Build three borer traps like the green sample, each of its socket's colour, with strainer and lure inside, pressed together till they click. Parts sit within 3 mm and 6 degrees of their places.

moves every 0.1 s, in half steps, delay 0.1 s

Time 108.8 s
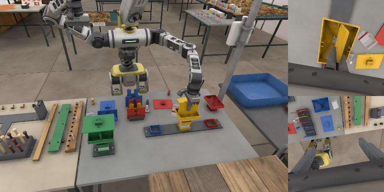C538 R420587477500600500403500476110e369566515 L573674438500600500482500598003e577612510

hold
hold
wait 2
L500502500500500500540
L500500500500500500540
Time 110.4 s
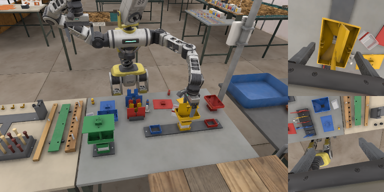C538 R420587477500600500403500476110e369566515 L573674438500600500482500598100e577612510

L494484501500498500500
L489464504500494500500
L478440508500486500500e510466510
L462422513500476500500e510456510
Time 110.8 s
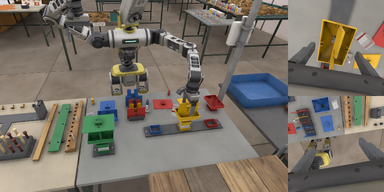C538 R420587477500600500403500476110e369566515 L571669439500600500479500598100e578610510

R500500500 L445422518500470500500e507456508
L433436524502464501500
L425458528502458501500
L416480531500452500500
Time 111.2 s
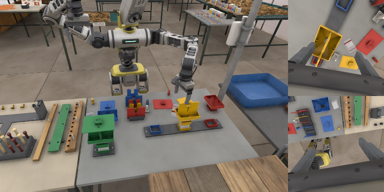C538 R420587477500600500403500476110e369566515 L559654443500600500456500590100e579602512

L406500533500446500500
L403514534502444501500e487496490
L403526534502446501500e483498487
L404534532502446501500
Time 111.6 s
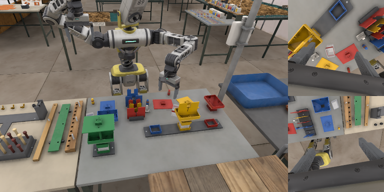C538 R420587477500600500403500476110e369566515 L539654451500600500425500566100e578600512

L406538533502446501500
L407540532499446502500
L409542533500448500500
L409542533500448500500e458512473
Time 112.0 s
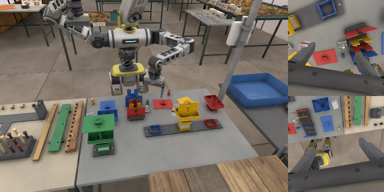C538 R420587477500600500403500476110e369566515 L518663458500600500405500531100e573602507

L410540531502448501500e451508472
L414538529502450501500
L428532525500458500500
L444524520499468502500
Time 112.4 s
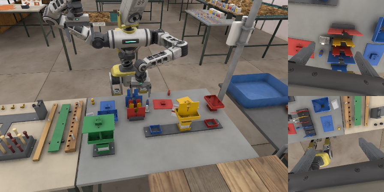C538 R420587477500600500403500476110e369566515 L499671465500600501400500495100e562604501

L466516514499480502500
L485506506
hold
L501500498
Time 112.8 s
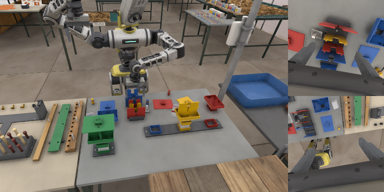C538 R420587477500600500403500476110e369566515 L493674467500600500402500482100e557606499

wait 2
L501518498
L501538498
L501546498
L498546499
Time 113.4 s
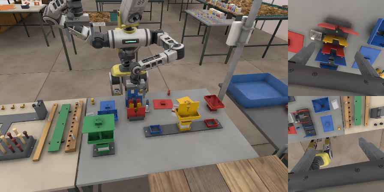C538 R420587477500600500403500476110e369566515 L493678467499600500402499483100e557609499

L497554500
L500562500
L500562500e487528497
L502558501
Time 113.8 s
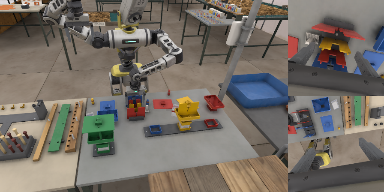C538 R420587477500600500403500476110e369566515 L493690467499600500402499483100e555615499

L500546500500500500500
L500532500
L500516500
hold
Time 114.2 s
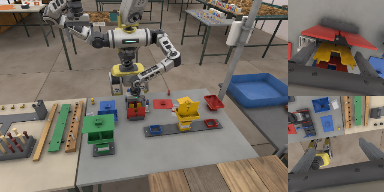C538 R420587477500600500403500476110e369566515 L493700467500600500402500483100e553620499

hold
hold
L500500500500500500460
L500500500500500500460
L500500500500500500460
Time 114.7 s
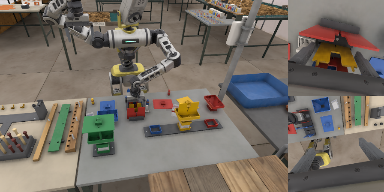C538 R420587477500600500403500476110e369566515 L493701467500600500402500483085e553621499

L500500500500500500490
L500500500500500500490
L500500500500500500490
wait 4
L500476500
L500452500
L500426500
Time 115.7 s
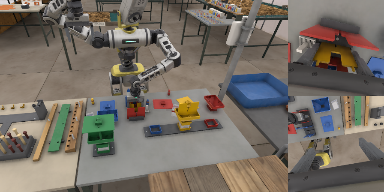C538 R420587477500600500403500476110e369566515 L493699467500600500402500483081e554620499

L503410500e513446500
L514406495501506498500
L527414491501516498500
L549426482500528500500
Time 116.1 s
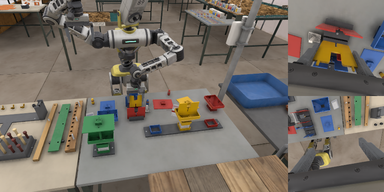C538 R420587477500600500403500476110e369566515 L494681466500600500401500484081e557610499

L570434475500538500500
L582440472500544500500
L586442471500548500500
L587444469500550500500e539476525
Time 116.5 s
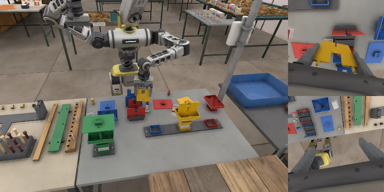C538 R420587477500600500403500476110e369566515 L508666462500600500401500511081e567603504

L587444469500550500500e535472527
L587444469500550500500
L587444469500550497500
L589448467500550497500
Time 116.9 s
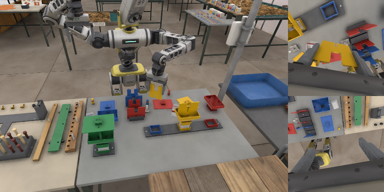C538 R420587477500600500403500476110e369566515 L527654455499600500411499546081e575598509

L591452467498552499500
L594462467500554500500
L597472466500554500500
L598484465498556499500
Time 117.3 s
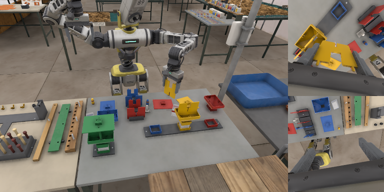C538 R420587477500600500403500476110e369566515 L547643448500600500435499576081e578596512

L595496465498556499500e494498495
L584514469498550499500
L567528476498540499500
L542546485500526497500
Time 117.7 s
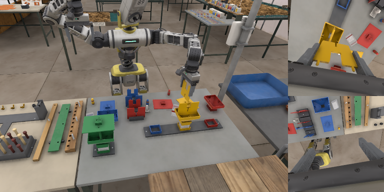C538 R420587477500600500403500476110e369566515 L567642441499600500470500595081e577596511

L520556490500512497500
L508554496500504500500
L501542498
L500522500
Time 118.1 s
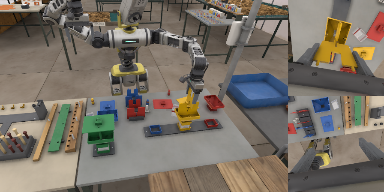C538 R420587477500600500403500476110e369566515 L574653438500600500482500598081e577602510

hold
L500500500
hold
hold
L498504499500502500500
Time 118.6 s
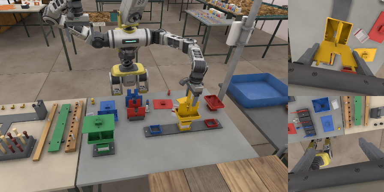C538 R420587477500600500403500476110e369566515 L574656438500600500482500598081e577604510

L497508500
L499510502
L500514500
L500526500
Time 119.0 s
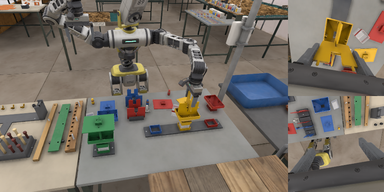C538 R420587477500600500403500476110e369566515 L573657438500600500483500598081e577604510

L500540500
L500548500
L500548500e503516500
L500538500498500499500
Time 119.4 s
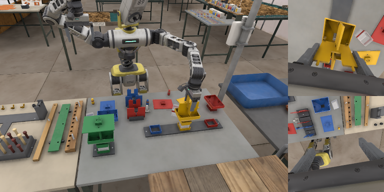C538 R420587477500600500403500476110e369566515 L573666438500600500483500598081e577608510

L500528500
L500522500
L500516500
L501520498
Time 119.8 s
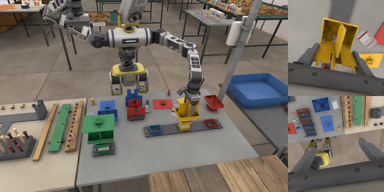C538 R420587477500600500403500476110e369566515 L573671438500600500482500598081e577610510

L501526498
L501534498
L501540498
hold
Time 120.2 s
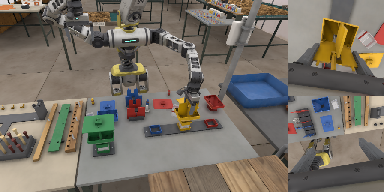C538 R420587477500600500403500476110e369566515 L573671438500600500482500598082e576611510

hold
L501530498
L500520500
L500508500
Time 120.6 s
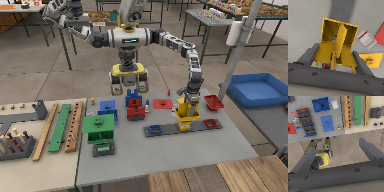C538 R420587477500600500403500476110e369566515 L573671438501600500482500598081e576611510

L500500500
L500498500
L500498500
hold
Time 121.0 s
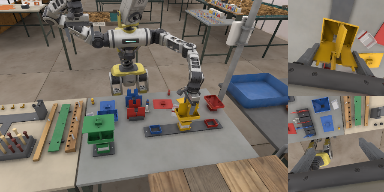C538 R420587477500600500403500476110e369566515 L573671438500600500483500598081e577611510

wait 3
L500498500
hold
hold
L500496500500500500515
hold
hold
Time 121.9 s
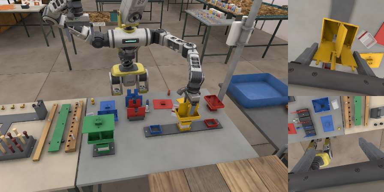C538 R420587477500600500403500476110e369566515 L573671438500600500483500598096e577611510

hold
hold
hold
L500498500
hold
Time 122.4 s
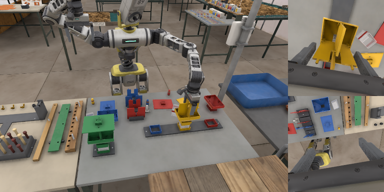C538 R420587477500600500403500476110e369566515 L573671438500600500483500598096e577610510

L500488500
L500472500502500501500
L500452500
L500434500
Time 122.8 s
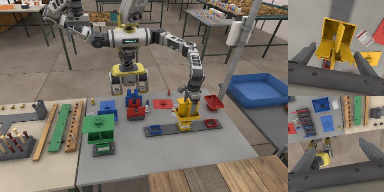C538 R420587477500600500403500476110e369566515 L573666438500600500482500598096e577609510

L500422500e496460499
L500418500e491452498
L500422500e488458496
L500432500
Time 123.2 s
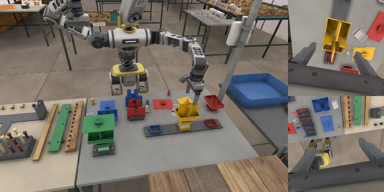C538 R420587477500600500403500476110e369566515 L573650438500600500483500598096e576601510

L500454500
L500480500
hold
hold
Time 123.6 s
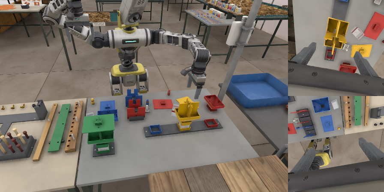C538 R420587477500600500403500476110e369566515 L573641438500600500482500598096e575596510

hold
hold
L500502500
L500504500
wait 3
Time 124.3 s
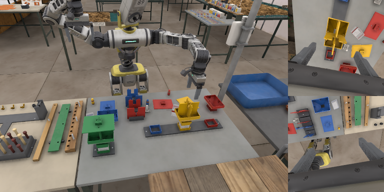C538 R420587477500600500403500476110e369566515 L573642438500600500482500598096e575597510

B496500495
B488500482
L497498500 B476501465
R495498506 B466502450
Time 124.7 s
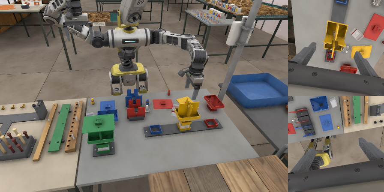C538 R416587481500600500402500479110e368566520 L568642438499600501486499599096e573597509

L495496504 B460502441
B460502440
R500500500 B465501448
B474501461
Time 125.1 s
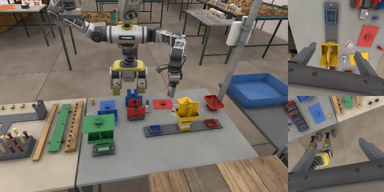C538 R399587510500600500400500497110e359566554 L541642441500600500503500600096e559597510

B487501479
R504502495 B499500490
R505502491 L505504496 B509500484
R499502494 L500502497 B516500467
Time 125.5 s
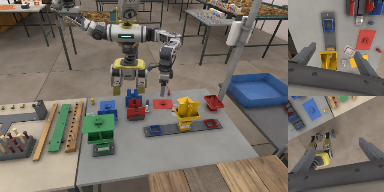C538 R395587520500600500400500503110e356566571 L532642441500600500510500600096e552596510

B521499450
L496500499 B524498439
R497500500 B526498433
L498500499 B526499433
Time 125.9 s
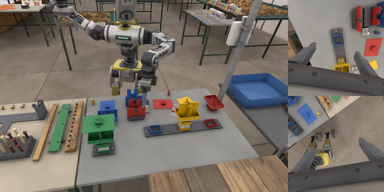C538 R383587523500600500402500519110e354566578 L506642424500600500525500597096e540597492

B524499439
B520499449
L502500501 B514499463
R502500501 B508499480
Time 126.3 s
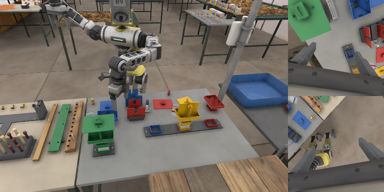C538 R371587530500600500406500535110e352566589 L475642411500600501542499591096e518597470

L504500501
R504500498 L507500501
hold
hold
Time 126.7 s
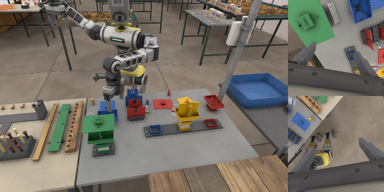C538 R370587530500600500407500537110e351566592 L472642410500600501543500590096e514597467

hold
L476500514500488500478
L453500532500476500500
L430500547498468499500
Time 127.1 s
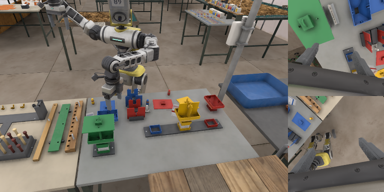C538 R370587530500600500407500537110e352566591 L469642412500600500538500593075e515597467

L418502553500460500500
L413512557500458500500e468500503
L414526555500458500500e460502502
L421542553500460500500e459512501
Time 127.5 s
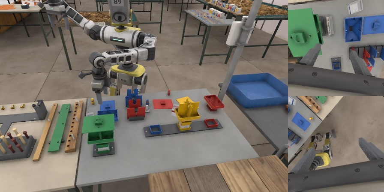C538 R370587530500600500407500537110e352566591 L451644423500600500510500600074e509597467

L428558548502464501500e463524502
L438574541502470501500
L447584535500474500500
L451590533500474500500
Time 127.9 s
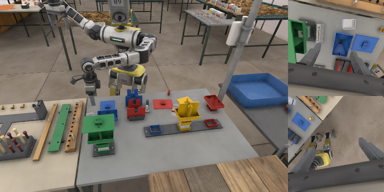C538 R370587530500600500407500537110e352566591 L436658433500600500484500599074e501601467

L451588530500476500500
L454584530500478500500
L458578528500480500500e463534515
L467562523499484502500
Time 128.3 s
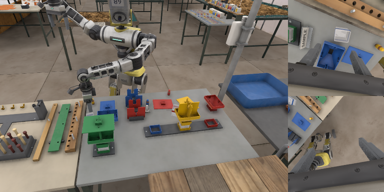C538 R370587530500600500407500537110e351566591 L426676440500600500467500595074e492611469

L476544514499488502500
L488524506
L496506502
hold
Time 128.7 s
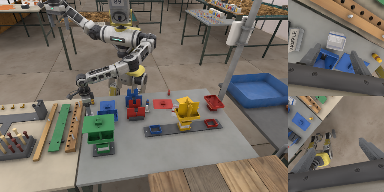C538 R370587530500600500407500537110e351566592 L422685443500600500460500592074e487616471

hold
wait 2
L501498498
hold
hold
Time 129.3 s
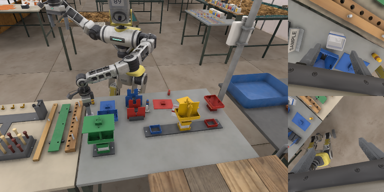C538 R370587530500600500407500537110e351566592 L422684443500600500461500592074e487616471

hold
L500518500
L500538503
L500546503
L500544500
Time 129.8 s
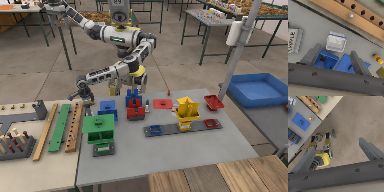C538 R370587530500600500407500537110e351566592 L422688443500600500461500592074e487618472

L500546500
L500548500
L500540500
L502528501
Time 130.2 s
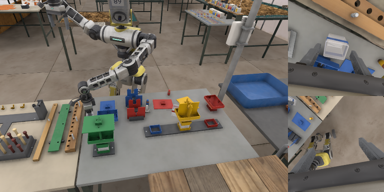C538 R370587530500600500407500537110e351566592 L422698443500600500461500592074e485624474

L500514500
hold
hold
hold
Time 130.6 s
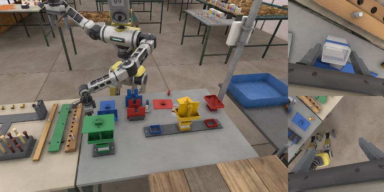C538 R370587530500600500407500537110e351566592 L422702443500600500461500592074e484626475

L501500498502500501480
hold
L500500500
L500500500500500500497
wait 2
L500500500500500500496
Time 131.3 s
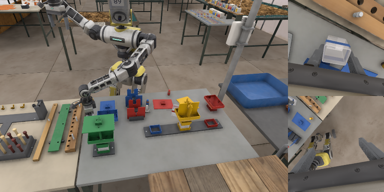C538 R370587530500600500407500537110e351566592 L422702443499600500461499592055e484627474

L500500500500500500508
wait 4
L500476500
L500452500e508468486
L500428500e511454483
L502416501501500498500
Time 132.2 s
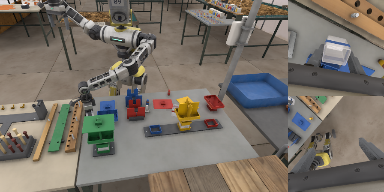C538 R370587530500600500407500537110e351566591 L422695443499600500461500592055e485623473

L510420497501496498500
L522436497500492500500
L548454494500482500500
L574470489500474500500
